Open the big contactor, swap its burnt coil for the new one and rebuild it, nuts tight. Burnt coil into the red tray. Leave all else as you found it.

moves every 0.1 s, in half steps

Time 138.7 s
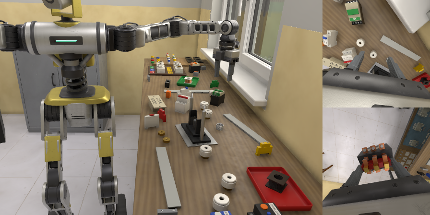C523 R395554387500600500587500550080e343520432 L571579532500600499556499417067e517531579

L501500496 B501500519
R500496500 B501500536
L502500506 B500500553
R505494503 L502502506 B500500563
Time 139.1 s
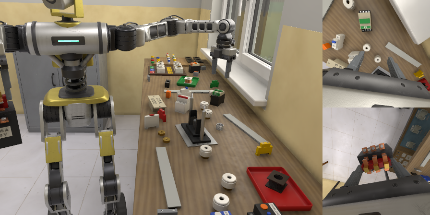C523 R409554386500600500582500558080e353520426 L570579547500600500564500423067e511530588

R503496501 B500500568
L499500503 B500500567
B499500561
B499500549
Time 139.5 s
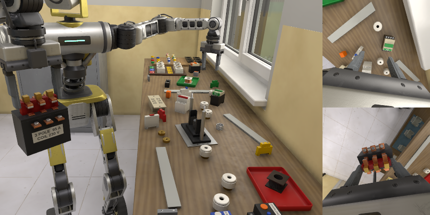C523 R436554389500600500569500572080e374520418 L563579579500600500577500437067e497530607

L499500498 B500500534
B500500517
R497496499 L501500496 B500500510
R496496499 B500500519
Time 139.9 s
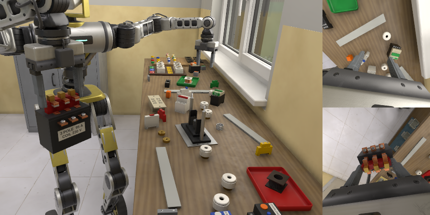C523 R446555391500600500564500577080e381520416 L559579589500600499582500442067e491531614

B500500537
R503496503 L499500504 B500500554
B500500564
L499500504 B500500567
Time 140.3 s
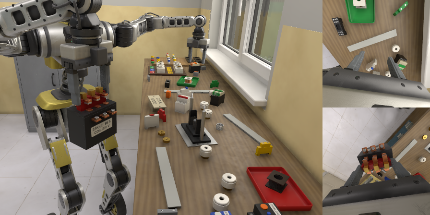C523 R465555398500600500552500585080e397520413 L549579610500600500589500454067e478530625

R501496502 B500500565
B500500559
B500500548
R497496499 B500500532
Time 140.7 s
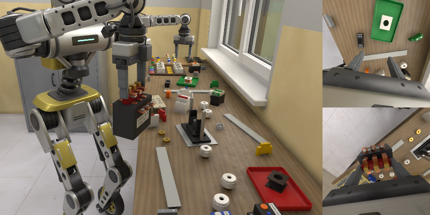C523 R486555411500600500536500593080e417520413 L532579634500600499596500471067e460530636

L501500497 B500500515
R497496497 L503500495
hold
hold
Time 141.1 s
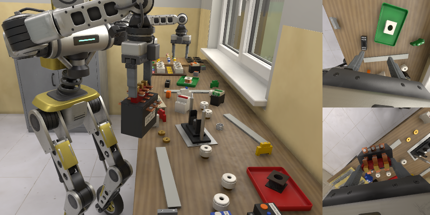C523 R489555412500600500534500594080e420520413 L530579637500600500596500473067e458530637

hold
L519518521
L542538541
L558554557
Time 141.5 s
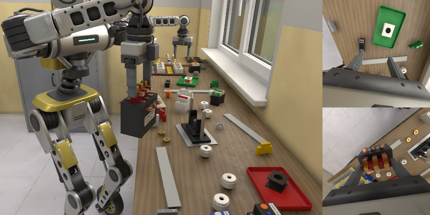C523 R489555412500600500534500594080e420520413 L534583641500600499596500473067e462531637

L563562562
L558568557
L548572548
L531570532
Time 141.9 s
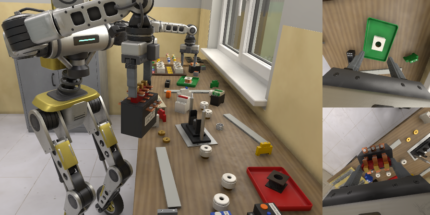C523 R489555412500600500534500594080e420520413 L546597652499600499596500473067e477535633

L518558517
L507534508
hold
hold
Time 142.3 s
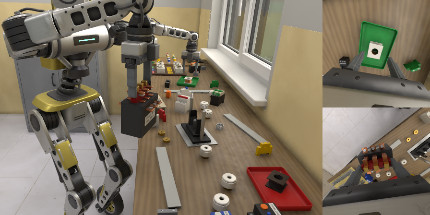C523 R489555412500600500534500594080e420520413 L548605655500600500596500473067e481537631

hold
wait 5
L502502499
hold
hold
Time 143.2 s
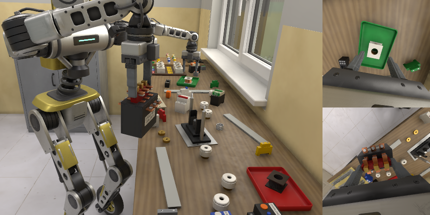C523 R489555412500600500534500594080e420520413 L548605654500600500596500473067e481537631

hold
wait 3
L494526500
L489552499
L491560499
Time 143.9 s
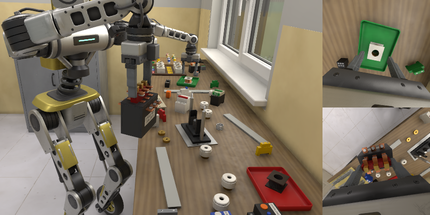C523 R489555412500600500534500594080e420520413 L547610654500600500596500473067e481537631

L496550499
L498528501
L501510502
hold
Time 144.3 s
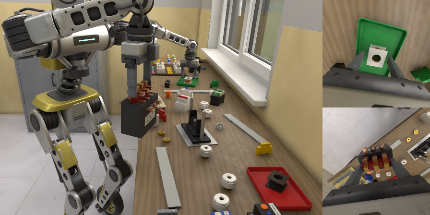C523 R489555412500600500534500594080e420520413 L547617654500600500596500473067e483538631

L500500500502500499474
hold
L498500501500500500500
L500500500
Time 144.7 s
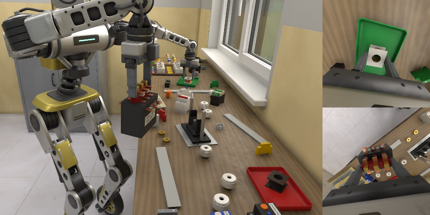C523 R489555412500600500534500594080e420520413 L547617654500600500596500473047e483538631

hold
hold
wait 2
L500470500
L499436498
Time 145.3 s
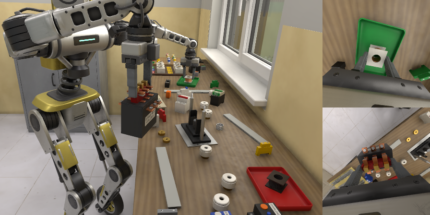C523 R489555412500600500534500594080e420520413 L547613654500600500596500473047e482538631

L497408490500496500500
L496398474500492500500
L497404449500492500500e472486511
L497420423500492500500e480492508
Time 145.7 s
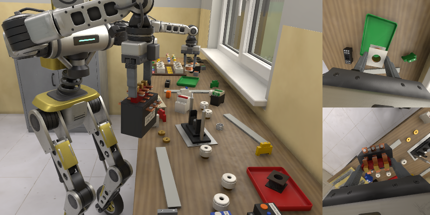C523 R489555412500600500534500594080e420520413 L546593646500600501597500478047e476534633

L497444403498492501500e485496505
L494464393498492501500
L492478387498492501500
L493484385498490501500
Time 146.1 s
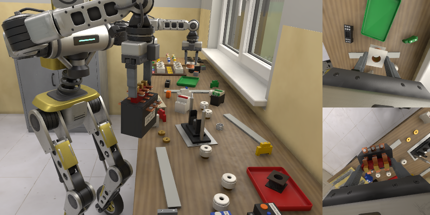C523 R489555412500600500534500594080e420520413 L545586624500600500599500484047e473533634

L495486384498492501500
L495486384500492500500
L493486383500492500500
L493486385498492501500
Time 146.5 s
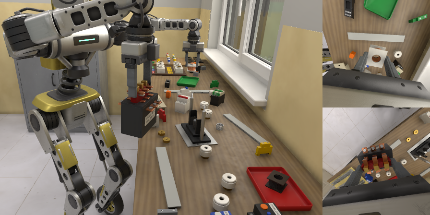C523 R489555412500600500534500594080e420520413 L544583599500600501599500490047e479533632

L494484387498492501500
L494484387498490501500
L493484385500490500500
L493484385500492500500
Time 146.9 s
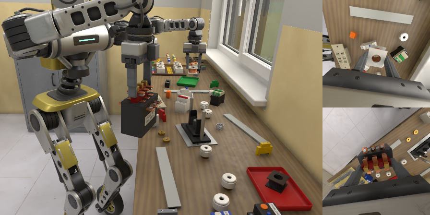C523 R489555412500600500534500594080e420520413 L543580574500600501600500496047e491534626

L493484385498492501500
L494484387498492501500
L496484386500492500500
Re498498501 L496484386500492500500e569506424
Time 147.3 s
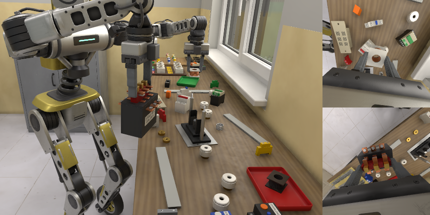C523 R489555412500600500534500594080e420520413 L542577550500600501600500502047e506538613

L494484387498490501500
L494484387497490499500
L494486387499492498500
L493484385500492500500
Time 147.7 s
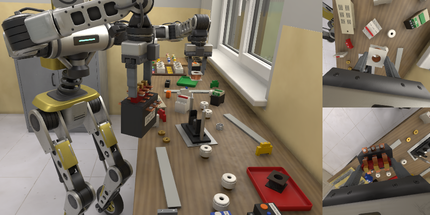C523 R489555412500600500534500594080e420520413 L541574526500600501600500509047e518538595

L493482385500492500500
Re498498501 L494484387498492501500e528486395
L494484387497492499500e517470400
L494484387499492498500e510470396
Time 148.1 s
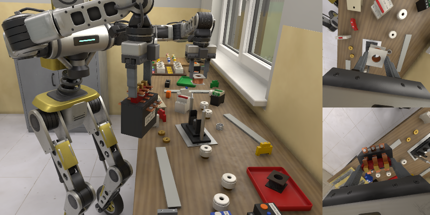C523 R489555412500600500534500594080e420520414 L540571501500600500599500515047e525535572

L494488393499492498500e502478399
L493496404500492500500
L496516428498492501500
L498530453497492499500
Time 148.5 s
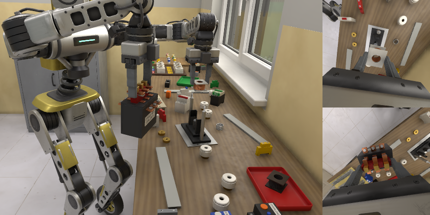C523 R489555412500600500534500594080e420520414 L538572483500600500598500521047e524532552

L500526479
L500508494500498500500
hold
hold
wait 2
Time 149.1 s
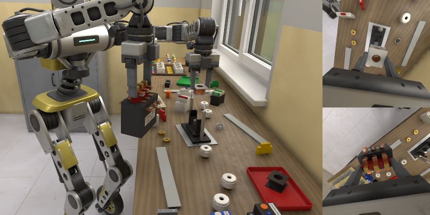C523 R489555412500600500534500594080e420520414 L539574481500600500597500522047e524534550

hold
hold
L499526503
L499556503
L499586503
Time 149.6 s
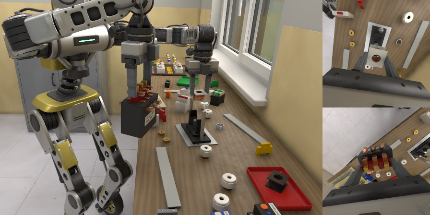C523 R489555412500600500534500594080e420520414 L539582481500600500597500523047e524537551

L499596503
L499590503
L498568501e498528501
L500536500e499510503
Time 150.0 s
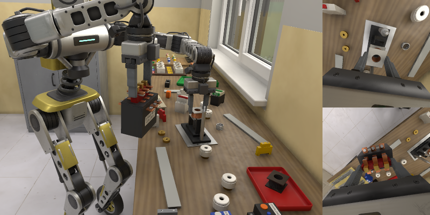C523 R489554412500600500534500594080e420520414 L538599481500600500597500522047e524545552

L500512500
hold
L498496501
hold
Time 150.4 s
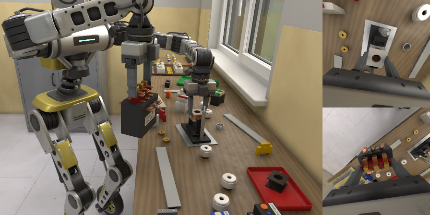C523 R489555412500600500534500594080e420520413 L538600481500600500597500522047e524546552

hold
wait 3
L501500502
L501506502
L501510502
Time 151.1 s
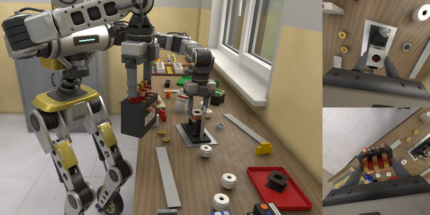C523 R489555412500600500534500594080e420520413 L539601482500600500597500522047e524546552

L500510500
L498510501
L498510501
L500510500
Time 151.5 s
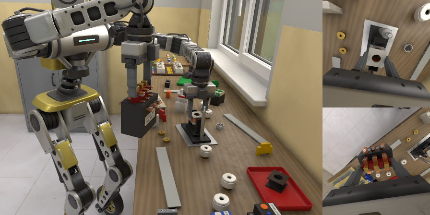C523 R489555412500600500534500594080e420520414 L538603482500600500597500522047e524547552

L500510500
L500510500
L500510500
L500510500
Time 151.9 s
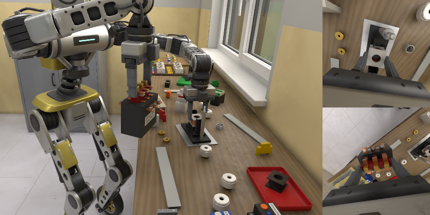C523 R489555412500600500534500594080e420520414 L538606482500600500597500522047e524548552

L500510500
L500510500
L500510500
L500510500
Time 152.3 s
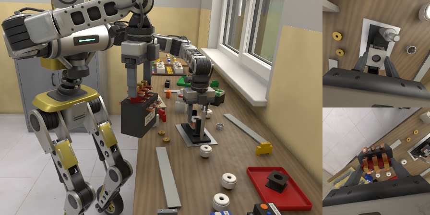C523 R489555412500600500534500594080e420520414 L538608482500600500597500522047e524549552

L500510500
L500510500
L500508500
L500508500
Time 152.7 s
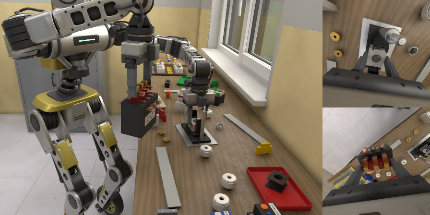C523 R489555412500600500534500594080e420520414 L538611482500600500597500522047e523551552

L500506500
hold
hold
L500502500500500500517
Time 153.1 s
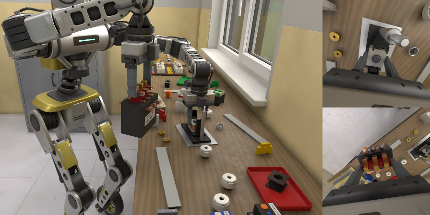C523 R489555412500600500534500594080e420520414 L538611481500600500597500522047e523551552

hold
hold
hold
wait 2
L501466502
